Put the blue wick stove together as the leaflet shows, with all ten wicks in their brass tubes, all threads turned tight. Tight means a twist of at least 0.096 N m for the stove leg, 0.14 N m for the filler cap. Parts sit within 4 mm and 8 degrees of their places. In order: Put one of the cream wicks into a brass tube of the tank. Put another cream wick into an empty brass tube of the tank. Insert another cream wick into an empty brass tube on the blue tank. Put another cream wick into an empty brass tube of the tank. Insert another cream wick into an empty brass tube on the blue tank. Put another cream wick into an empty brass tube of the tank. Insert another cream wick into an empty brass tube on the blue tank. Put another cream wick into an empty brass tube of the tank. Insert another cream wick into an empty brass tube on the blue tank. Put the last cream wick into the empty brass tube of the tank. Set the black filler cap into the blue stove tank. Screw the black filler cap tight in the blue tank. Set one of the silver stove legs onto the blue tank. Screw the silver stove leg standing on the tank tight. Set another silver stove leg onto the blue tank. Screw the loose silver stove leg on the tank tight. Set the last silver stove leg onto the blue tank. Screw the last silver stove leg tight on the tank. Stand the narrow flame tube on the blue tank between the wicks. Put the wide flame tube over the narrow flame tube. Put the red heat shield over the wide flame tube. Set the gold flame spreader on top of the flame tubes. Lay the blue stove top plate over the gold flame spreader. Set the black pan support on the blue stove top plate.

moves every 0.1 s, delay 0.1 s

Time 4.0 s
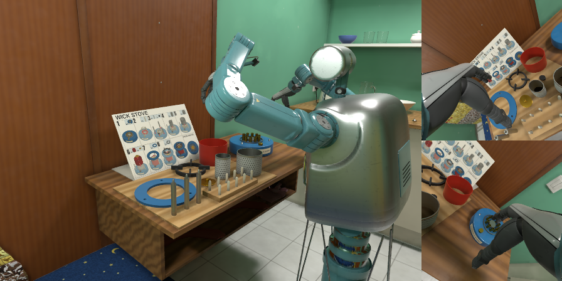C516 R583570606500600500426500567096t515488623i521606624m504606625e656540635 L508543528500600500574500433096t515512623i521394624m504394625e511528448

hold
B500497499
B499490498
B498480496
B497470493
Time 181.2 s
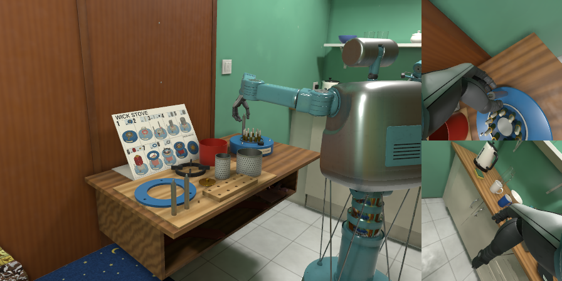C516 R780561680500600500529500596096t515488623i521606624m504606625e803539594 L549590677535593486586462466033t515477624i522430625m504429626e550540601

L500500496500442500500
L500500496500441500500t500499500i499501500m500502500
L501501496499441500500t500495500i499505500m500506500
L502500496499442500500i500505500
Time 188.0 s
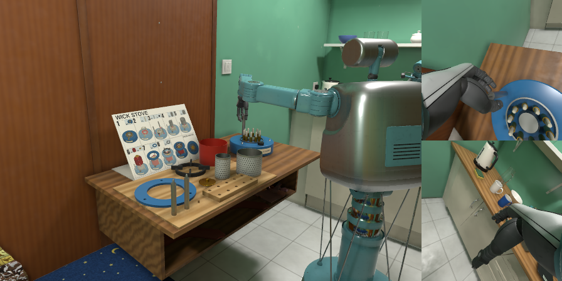C516 R780561680500600500529500596096t515488623i521606624m504606625e803539594 L550591677516592465539462416034t515477624i521429625m504429626e550542601

L497500498500443500500e502496501
L498500497500443500500
L497500497500443500500
L498499497500443501500
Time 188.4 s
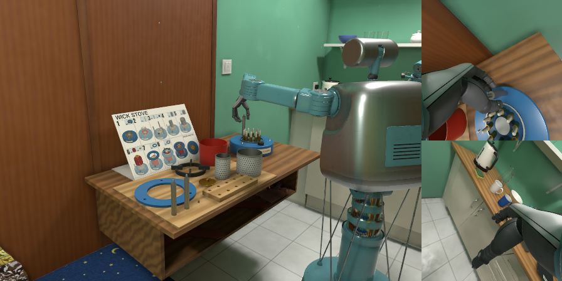C516 R780561680500600500529500596096t515488623i521606624m504606625e803539594 L549591677536592488588462472034t515477624i521429625m504429626e550540601

L500500496500444500500e509496512
L501501496500444500500
L501500496500443500500t500499500i500501500m500502500
L502501496499443500500t500495500i500505500m500506500
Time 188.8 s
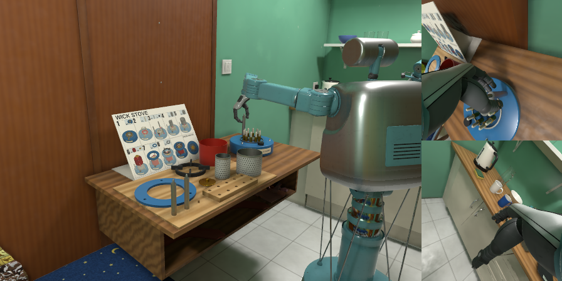C516 R780561679500600500529500596096t515488623i521606624m504606625e803539594 L549591676533593519580462546033t515477624i521429625m504429626e554539605

L502500497499444500500
L503500497500452501500t500495500i500505500m500506499
L503500498500463501500t500496500i500505500m500506499e506499507
L501500499500478500500t500496500i500505500m500506500
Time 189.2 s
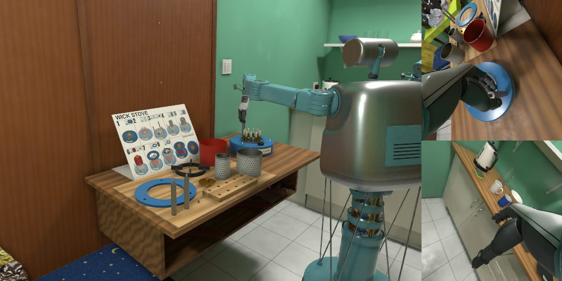C516 R780561680500600500529500596096t515488623i521606624m504606625e803539594 L549591676511593536527462589022t515472624i521435625m504436625e558541610

L500500500500491500500t500496500i500505500
L500500500t500501500i500505500m500505500
Lt500501500i500505500m500501500
Lt501495499i500502499m501501499
Lt501489497i499503498m501502498
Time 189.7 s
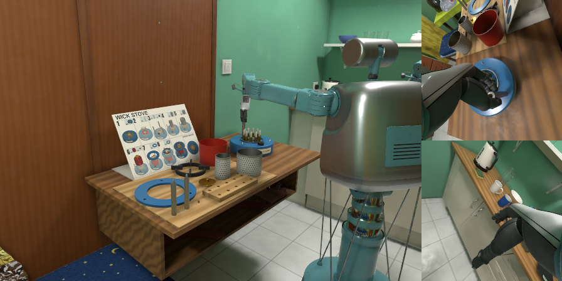C516 R780561679500600500529500596096t515488623i521606624m504606625e803539594 L549591675506593537515463592016t515472625i522441626m504441626e559541611

Lt501485496i499506497m500504498
L499500500500508500500i499507497m500506498
L498500501500520500500
L497500502500535500500
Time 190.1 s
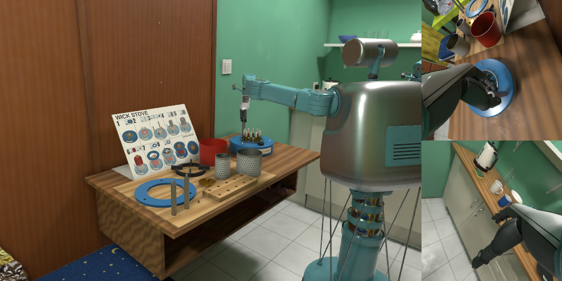C516 R780561680500600500529500596096t515488623i521606624m504606625e803539594 L549591676509593536522463590013t515469624i521441625m504440625e559541611

L497500503501547500500
L497500503501554500500
L497500504501556500500e488496486
L498500505500557500500e490496487
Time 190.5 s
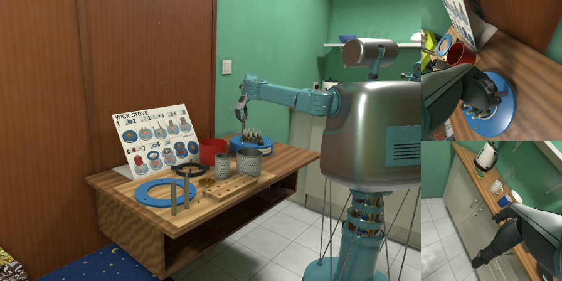C516 R780561679500600500529500596096t515488623i521606624m504606625e803539594 L549591676530593522575463555013t516469624i521441625m504441625e555541608

L499500505500557500500e491498488
L500500505500556499500e492500489
L501500504501556499500e491501488
L502500504501556499500e493501492
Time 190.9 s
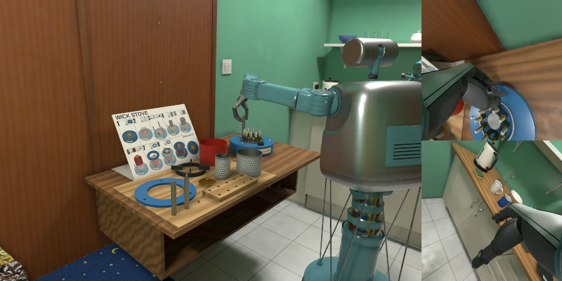C516 R780561679500600500529500596096t515488623i521606624m504606625e803539594 L549591677537593492591463482013t516469624i521441625m504441626e552540603

L503500504500557499500
L504500503500557499500
L504500502500556499500
L504500501500556499500
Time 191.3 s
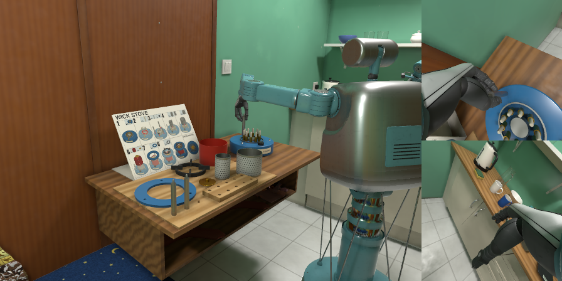C516 R780561679500600500529500596096t515488623i521606624m504606625e803539594 L550591677519593467548462421013t516469624i521441625m504441626e550541601

L505500500500557499500e503504505
L505500499500557499500t498487496i500506498e505501506
L504500498500557500500
L504500498500557500500
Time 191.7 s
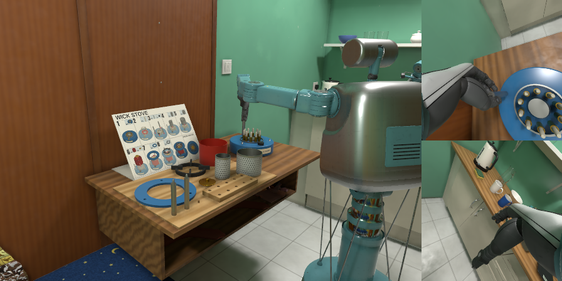C516 R780561679500600500529500596096t515488623i521606624m504606625e803539595 L551591677489593464474463411013t516469624i521441625m504441626e551542602

L503500497499557500500
L502500496499557500500
L502500496499556500500
L501500496499556500500e515496514
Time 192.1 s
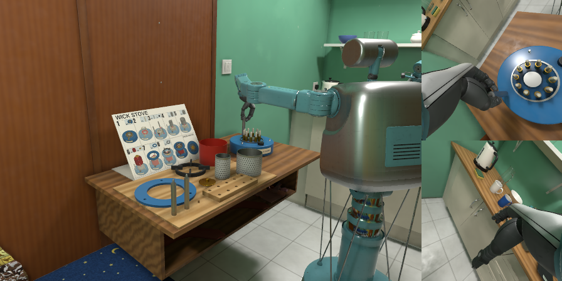C516 R780561680500600500529500596096t515488623i521606624m504606625e803539595 L551591676467593484417463459013t516469624i521441625m504441626e555544607

L500500496499557501500
L499500496499557501500
L498500496499557501500
L497500496500557501500
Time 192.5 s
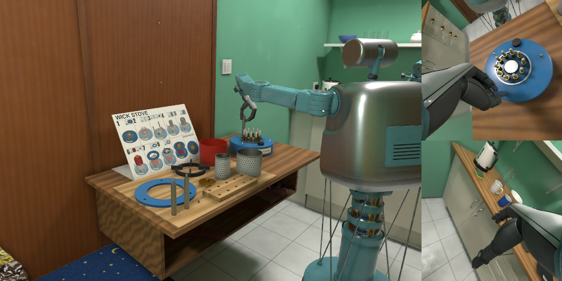C516 R780561679500600500529500596096t515488623i521606624m504606625e803539595 L550591676466593514413463533013t516469624i521441625m504441626e560543613

L496499497500557501500
L496499498499548501500e502495501
L497500498499537501500t495488496m501505497e500494499
L498500499499522501500t493489496i499508498
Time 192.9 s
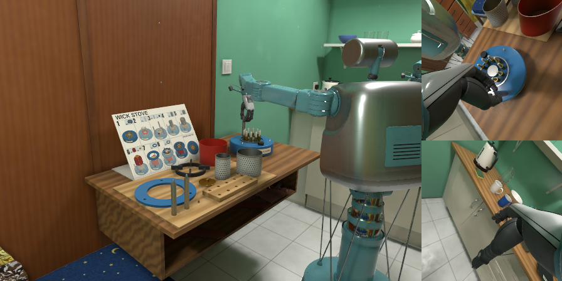C516 R780561680500600500529500596096t515488623i521606624m504606625e803539595 L550591676484593534459463583012t519467624i521440625m503442625e561543614

L499500499500509501500
L499500499500502501500t491490497
hold
Lt493490497i500506498
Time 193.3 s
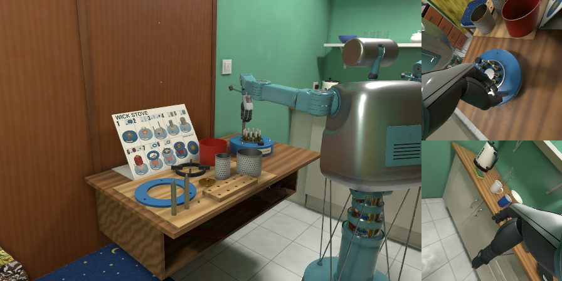C516 R780561680500600500529500596096t515488623i521606624m504606625e803539594 L550591675489593535471463588012t519468624i521441625m503441625e561542613

Lt497495498i500502499m501502499
Lt501500500i500499500m500499500
Lt500501500i500499500
Lt500502500i500498500m500498500
Li500497500m500497500
Lt500504500i500496500m500496500
Lt498507500i500492500m500490500
Lt497506500i500492500
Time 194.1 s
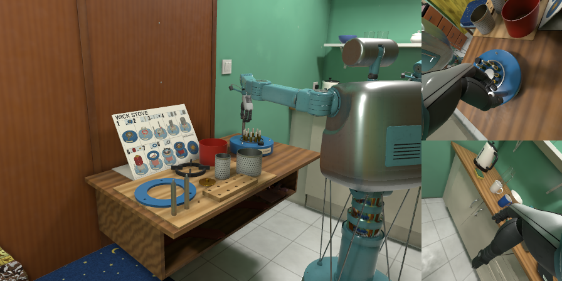C516 R780561679500600500529500596096t515488623i521606624m504606625e803539594 L550591675488593535471463588019t519471624i521437625m503438625e561542613

Lt497504500
Lt497501500
Lm501499500
Lt499500500
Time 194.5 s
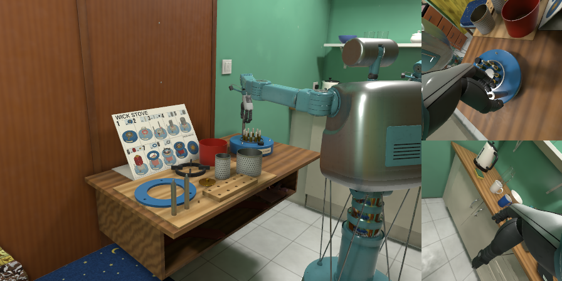C516 R780561679500600500529500596096t515488623i521606624m504606625e803539594 L550591675488593535471463588033t516477624i521429625m503429625e561542613

L501500500500493500500
L502500501500482500500
L503500501500468500500
L503500501500456500500
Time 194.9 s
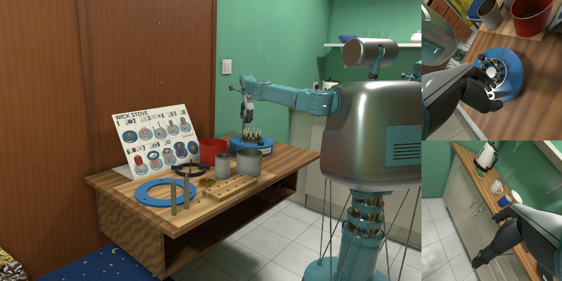C516 R780561679500600500529500596096t515488623i521606624m504606625e803539594 L550591675482593533456463581033t515477624i521429625m504429625e561542613

L503500502500450500500
L503500503500449500500
L502500503500448500500e493499495
L501500504500448500500
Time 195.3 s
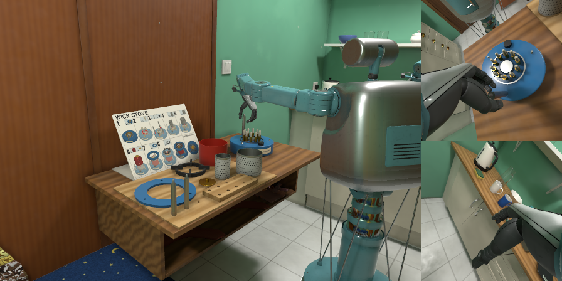C516 R780561680500600500529500596096t515488623i521606624m504606625e803539594 L551591676465593513413463532033t515477624i521429625m504429625e561544613

L501499504500448500500
L500499504500449500500
L500500503500456500500
L499500502500466499500
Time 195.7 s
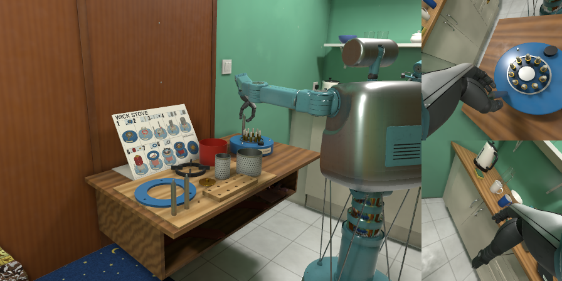C516 R780561679500600500529500596096t515488623i521606624m504606625e803539594 L551591676465593485415462464033t515477624i521429625m504429625e557544610

L499500502499472497500e495498493
L498500502498475494500
L496500502498469490500
L495500502499460486500
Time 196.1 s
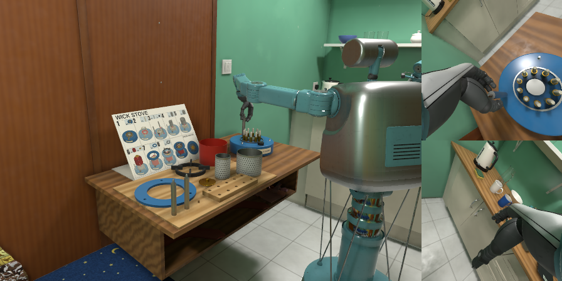C516 R780561679500600500529500596096t515488623i521606624m504606625e803539595 L551591676480594471435466433033t515477624i521429625m504429625e555544607

L493500500500454483500
L493500499503453483500
L494501498505453483500e473508456
L495501496508454484500e473505449
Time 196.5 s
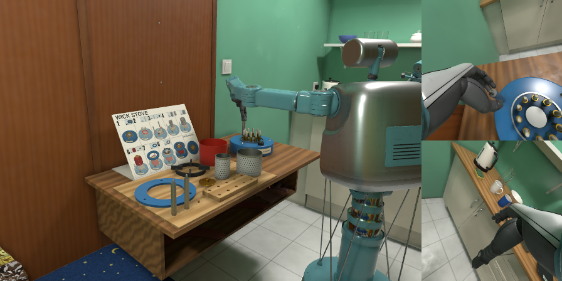C516 R780561680500600500529500596096t515488623i521606624m504606625e803539595 L550591677523594474484477404033t515477624i521429625m504429625e548547599

L496501495510455485500e477504446
L497501494512456487500
L499501494513459489500
L501501495513463492500
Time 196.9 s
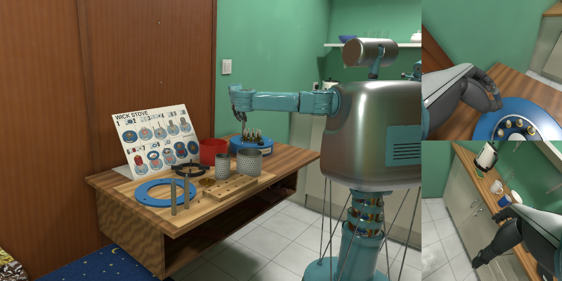C516 R780561679500600500529500596096t515488623i521606624m504606625e803539594 L549591676546588512544489411033t515477624i521429625m504429625e539549578

L503501495512467494500t500498500i500501500m500501500
L503500496512472495500t500495500i500504500m500504500
L502500497510477497500
L500500499506485499500t500496500i500503500m500504500
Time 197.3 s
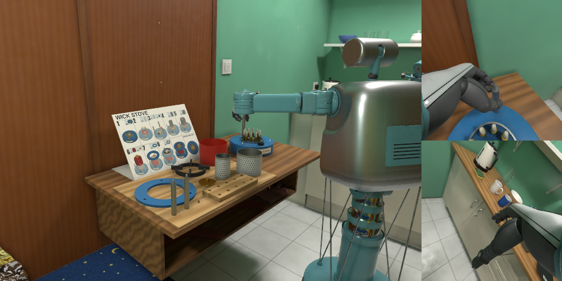C516 R780561679500600500529500596096t515488623i521606624m504606625e803539594 L549591675540579547578498438028t515474624i521432625m504431625e536550565

Lt500496500i500503500m500504500
L500500501t500496500i500503500m500504500
Lt500496500i500503500m500504500
Lt500501500i500503500m500504500
